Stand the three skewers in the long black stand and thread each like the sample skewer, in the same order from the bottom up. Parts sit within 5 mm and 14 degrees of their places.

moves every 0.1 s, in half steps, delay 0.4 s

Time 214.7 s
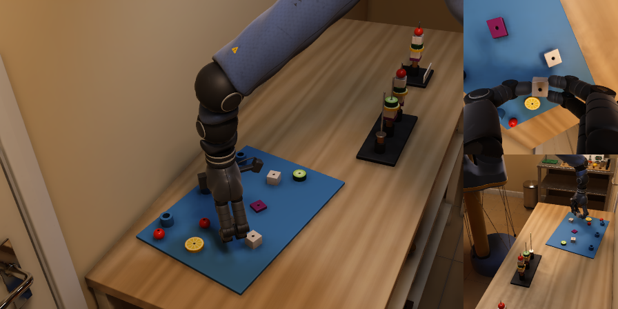C536 R482713476499600500529500404024t500475658i515521660m485521660e571560481

R580464569500482500500
R582464568500482498500e547462482
R580462569502482498500
R580464567502482500500
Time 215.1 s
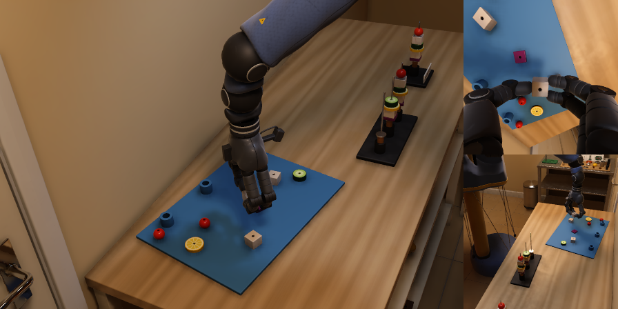C536 R494705487500600500538500408024t500475658i515521660m485521660e583550479

R580464569502482500500
R582464568500482498500
R582464568500482498500
R580464567502482500500
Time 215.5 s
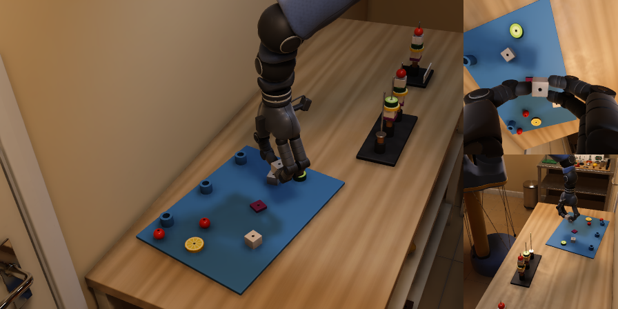C536 R513697504500600500552500415024t500475658i515521660m485521660e596541475

R580462567502480500500
R582464566500480500500e515482485
R582464568500482500500
R580464569502482498500
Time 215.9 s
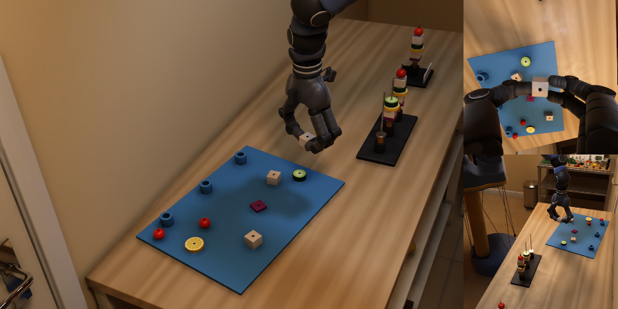C536 R530690519500600500563500422024t500475658i515521660m485521660e606534471

R580462569502482498500
R580464567500482500500
R582466568500482500500
R582470568502482500500
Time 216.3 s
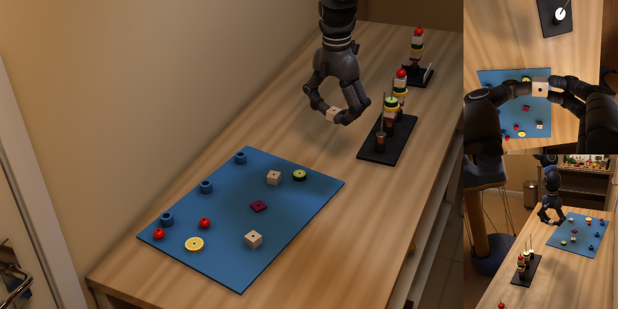C536 R547683533499600500573500432024t500475658i515521660m485521660e612529466

R577476563502486500500
R570484559502490500500
R567490555502490500500
R565494554502490500500
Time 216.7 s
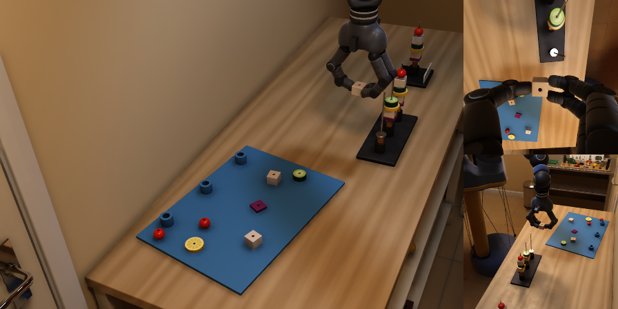C536 R564676548500600499582500443024t500475658i515521660m485521660e615526463

R559498549502492500500
R552502542500494500500
R534510525
R515514511
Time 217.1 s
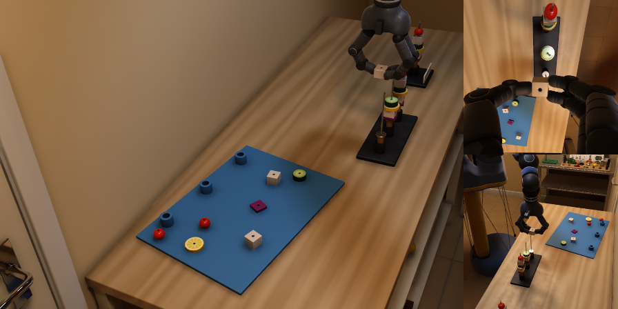C536 R579674561500600500587500450024t500475658i515521660m485521660e617527464

R504510501
hold
hold
hold
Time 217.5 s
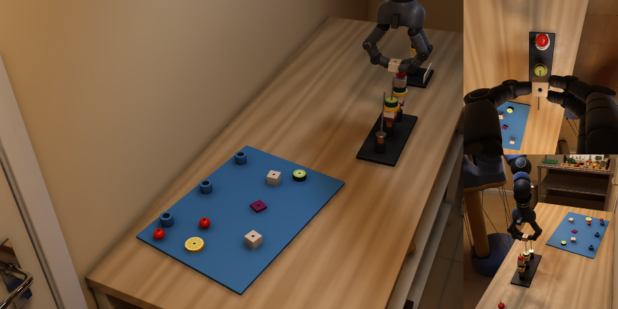C536 R587675569499600499589500454024t500475658i515521660m485521660e618531468

hold
hold
R500498498
hold
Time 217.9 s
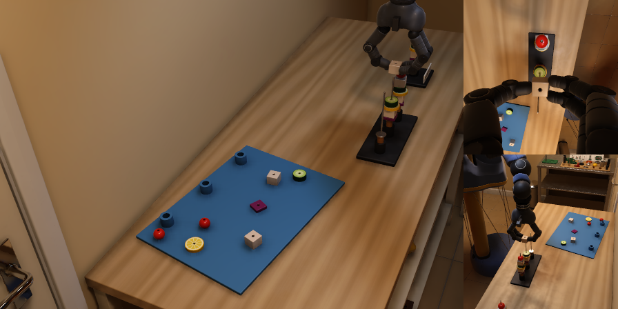C536 R588676569500600500588500453024t500475658i515521660m485521660e618532468

hold
R500496498
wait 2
R501502496
R500506492
R500508492
R499506494
R499506494
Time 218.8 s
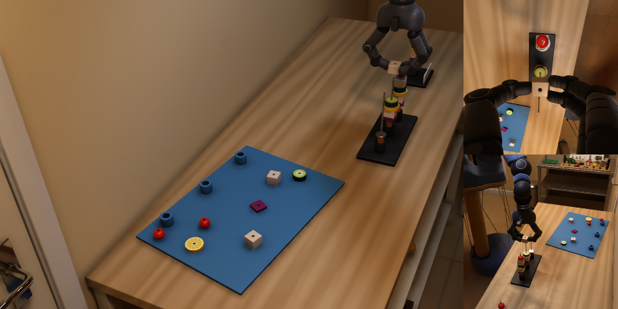C536 R587677569500600500588500453024t500475658i515521660m485521660e618532468

R499506494
R499506494
R501508494
R502514498
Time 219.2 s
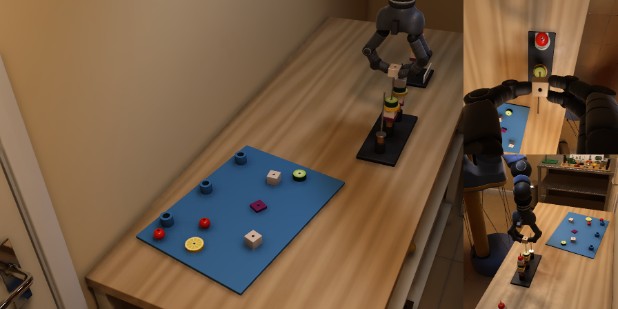C536 R587679568500600500588500453024t500475658i515521660m485521660e618532469

R502522502
R502538502
R502552500
R502554498
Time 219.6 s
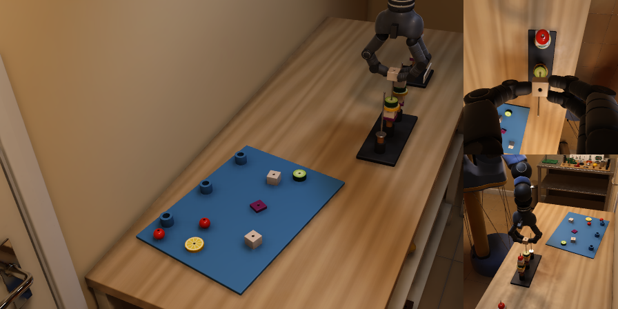C536 R587681568500600500588500453024t500475658i515521660m485521660e618533469

R502544498
R502522498
hold
hold
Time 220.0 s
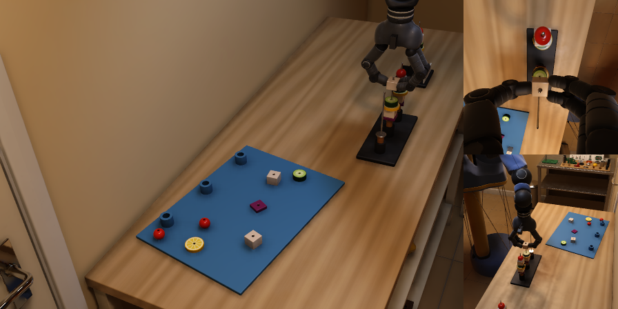C536 R587689568500600500588500453024t500475658i515521660m485521660e618538473

hold
R500500498t500502500
Rt500501500i500499500m500499500
R502500498t500499500i500501500m500501500
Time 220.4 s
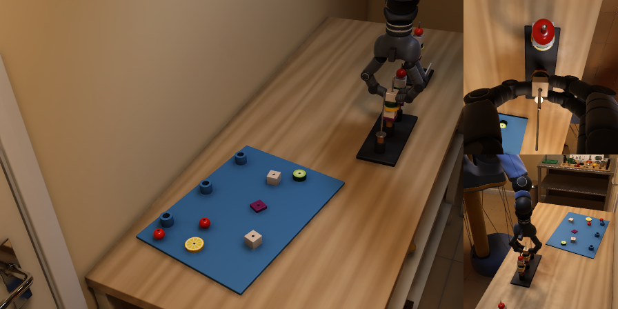C536 R587696568500600500588500453024t500475658i515521660m485521660e618541476

Rt500498500i500502500m500502500
Rt500496500i500504500m500504500
Rt500495500i500505500m500505500
Ri500506500m500506500
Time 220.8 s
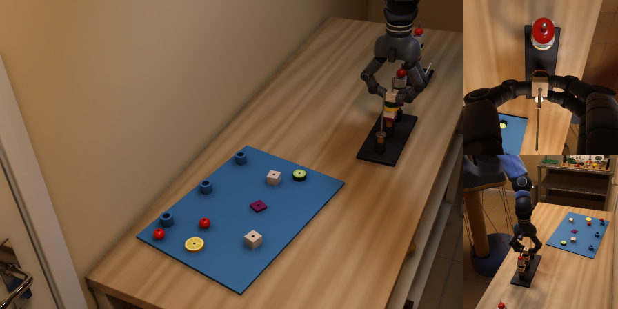C536 R587696568500600500588500453024t500475659i515521660m485521660e617541476

Ri500505500m500505500
hold
hold
R500478498t500503500i500498500m500498500
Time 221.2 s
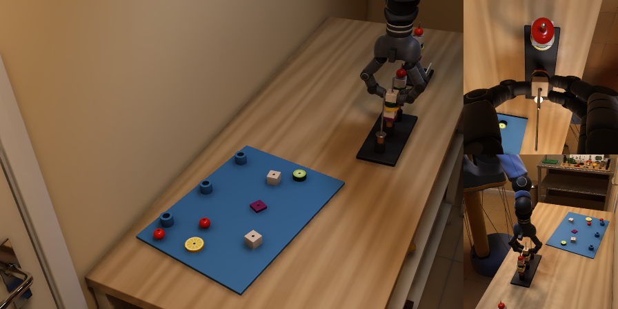C536 R587696568500600500588500453031t500471659i515525660m485525660e618541476

R500454498
R497424495
R489408488
R460422474500502500500
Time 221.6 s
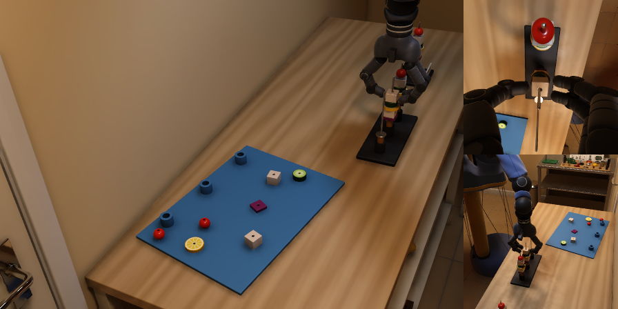C536 R587696568500600500588500453038t500469659i515529660m485529660e618541476

R429456454500506500500
R408488444500508498500
R404504443500508500500
R404514441498508500500
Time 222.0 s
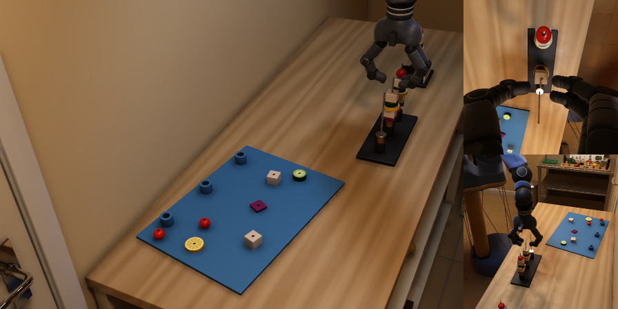C536 R586682568500600500588500453033t500472659i515527660m485527660e617533470

R405514440498510500500
R405514438498510500500
R405514440500508502500
R407516440500508502500
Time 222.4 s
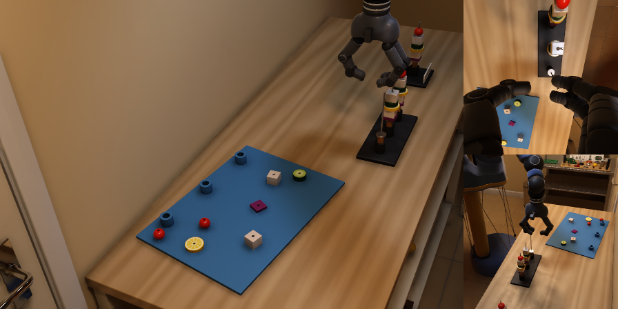C536 R568678557500600501586500449033t500472659i515527660m485527660e613529466

R407516440500508502500
R407518440500508500500
R406516442500508500500
R405516440498508502500
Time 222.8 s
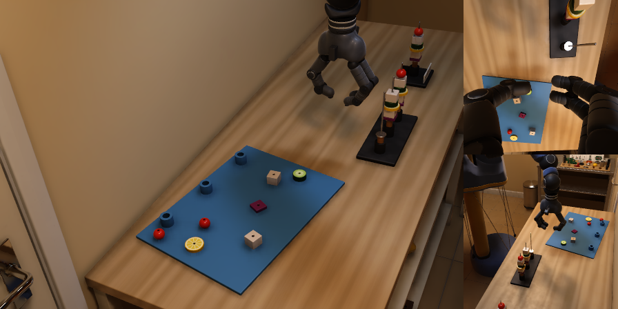C536 R548682545500600500582500443033t500472659i515527660m485527660e606530467

R407516440498508502500
R407514440500508502500
R405514440500508502500
R407516440500508500500
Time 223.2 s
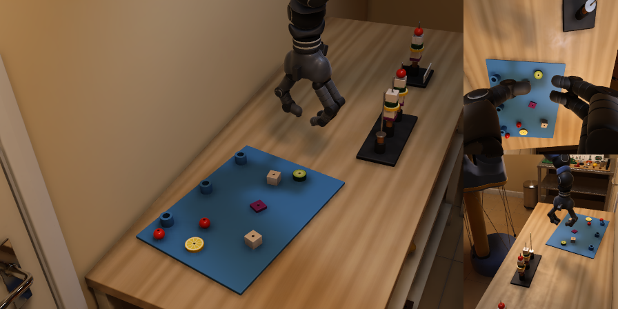C536 R527686533501600501579500438033t500472659i515527660m485527660e598533469

R407516440500508500500
R405516440500508502500
R407516440498508502500
R407514440498508502500
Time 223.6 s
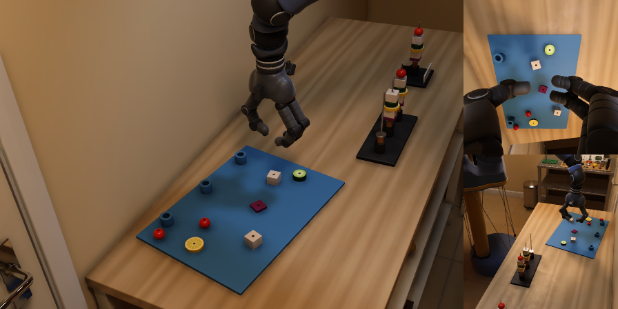C536 R507690520500600500575500434033t500472659i515527660m485527660e588538471

R407514440500508502500
R405516440500508502500
R407516440500508502500e415534485
R408516442500510502500e414532480
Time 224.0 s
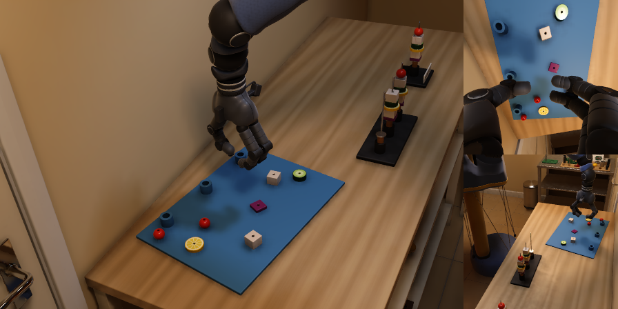C536 R486694508501600500571500429033t500472659i515527660m485527660e574544472

R410516442498508502500
R417522448498506502500
R429528456
R450534466500502502500
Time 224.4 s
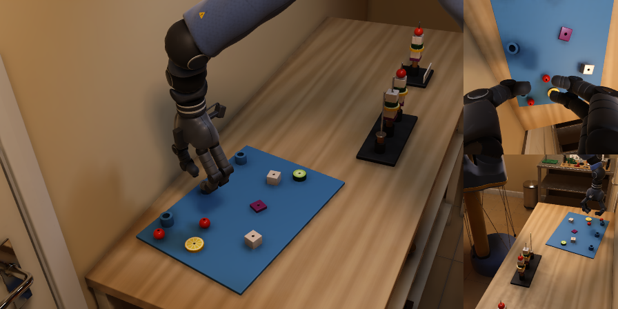C536 R466699496501600501566500425033t500472659i515527660m485527660e558549469

R468536476
R485532487
R495524495
R500510498
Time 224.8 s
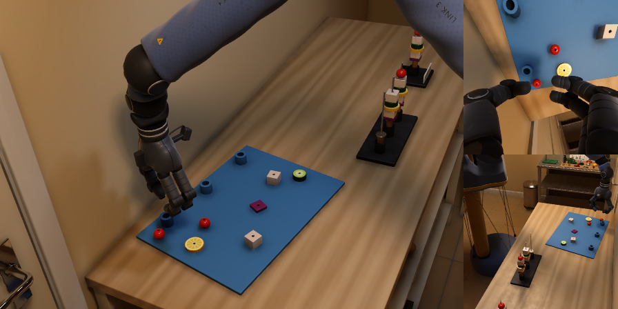C536 R448704485501600500562500422033t500472659i515527660m485527660e542555464

R502502498
hold
R503496497
hold
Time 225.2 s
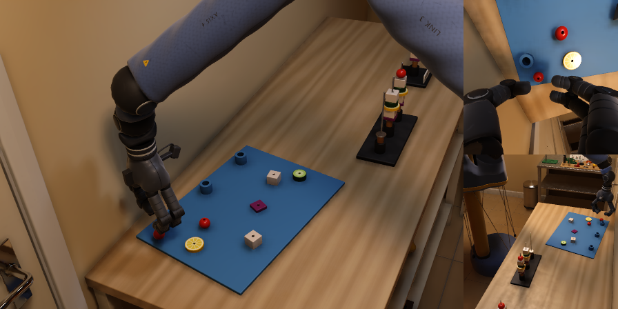C536 R443712482501600500562500421033t500472659i515527660m485527660e536560463

hold
R504494499
hold
hold
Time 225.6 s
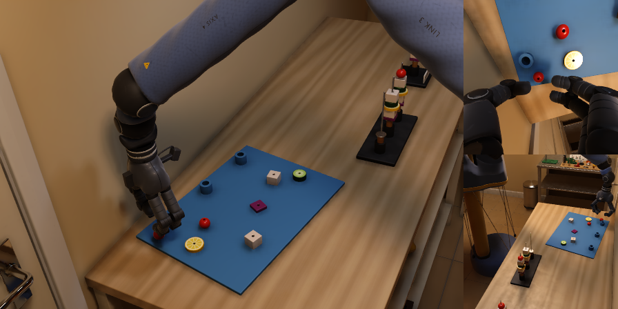C536 R443712482500600500562500422033t500472659i515527660m485527660e535561463

R503496497
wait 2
R498514502
R497534505
R497548503
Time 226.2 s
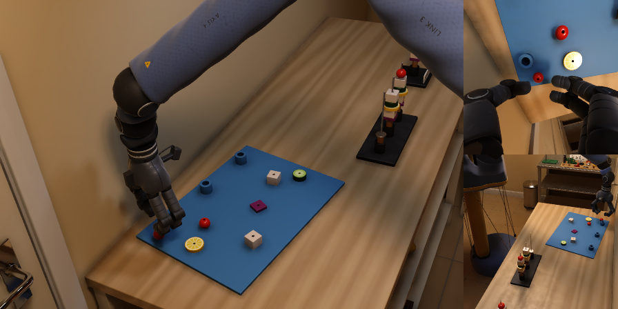C536 R443712482500600500562500422033t500472659i515527660m485527660e536560463

R498548502502500502500
R502536500
R503520497500500502500
R503506497
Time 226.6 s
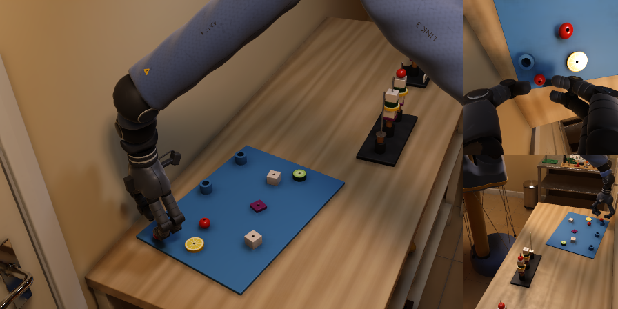C536 R443717483500600500562500422033t500472659i515527660m485527660e534563463

R502500498
hold
hold
hold
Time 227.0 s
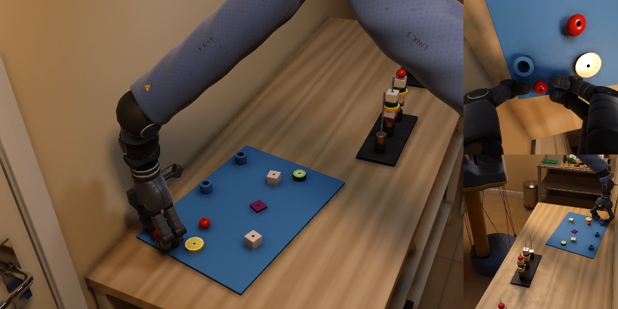C536 R442725483500600501562501422033t500472659i515527660m485527660e531568464

hold
Rt500504500i500495500m500495500
hold
Ri500495500m500495500
Rt500503500i500495500m500495500
Rt500503500i500495500m500495500
Rt500503500i500495500m500495500
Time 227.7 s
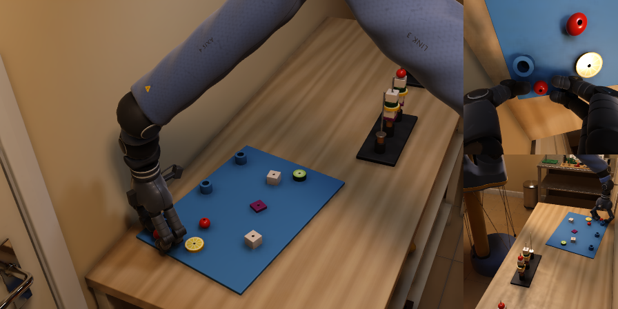C536 R442725483500600501562501422032t500472659i515526660m485526660e531568464

Rt500504500i500495500m500495500
Rt500504500i500495500m500495500
Rt500499500i500499500m500495500
Rt500500499i500499499m500499499
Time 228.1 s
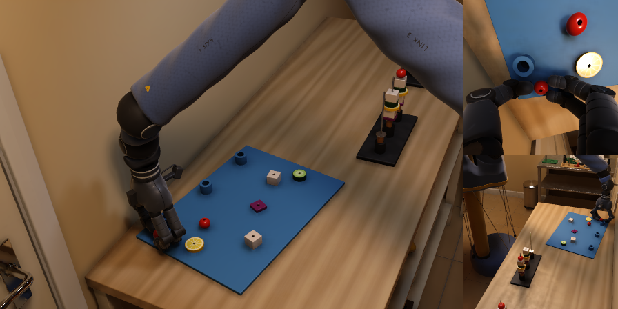C536 R442725483500600501562501422022t500476659i515521660m485521660e531568464

Rt500502498i500498498m500499498
Ri500499499m500500499
Rt500503499i500498500m500498500
Ri500498500m500498500
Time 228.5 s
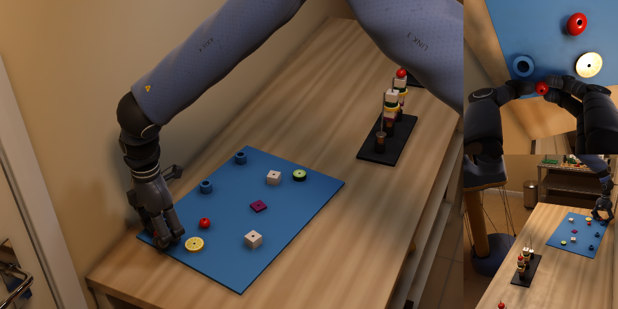C536 R442725483500600501562501422015t500479660i515516661m485516661e531568464

Rm500498499
Ri500498499
hold
R502494498
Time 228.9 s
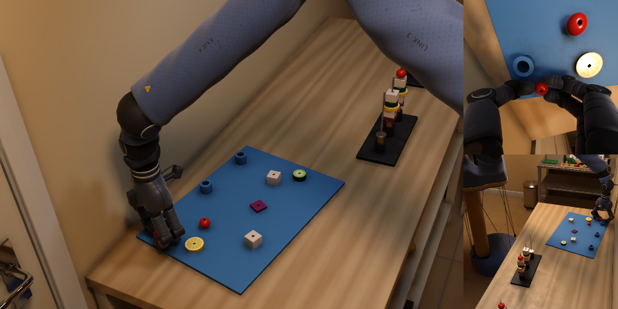C536 R442725483500600501562501422015t500479658i515516660m485516660e531568464

R502490498
R504484499
R504476499m500498499
R502468498i500498499
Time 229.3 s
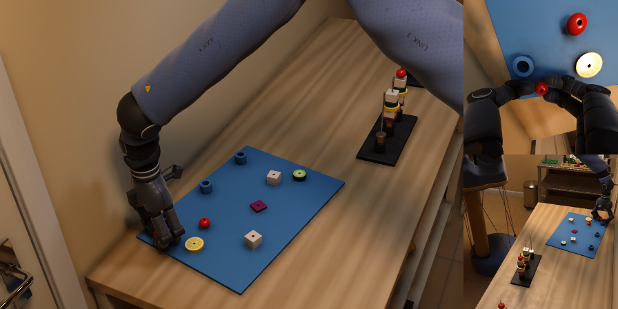C536 R442725483500600501562501422014t500479659i515516660m485515660e531568464

R502460498
R509452502
R520444508500498500500
R541446522500496500500t500503499
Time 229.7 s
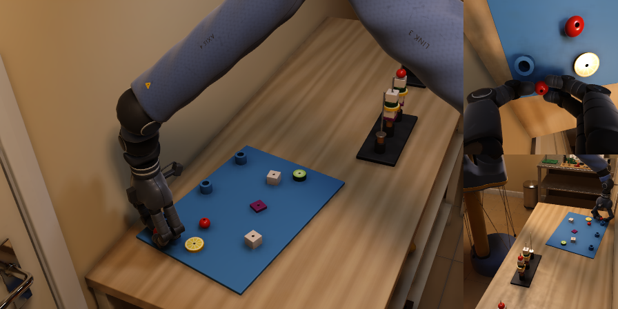C536 R442723483500600501562501422014t500479659i515516660m485515660e532567464

R570456538500494500500
R589468551500494498500
R595472553500492498500
R595472553500492498500e566480523
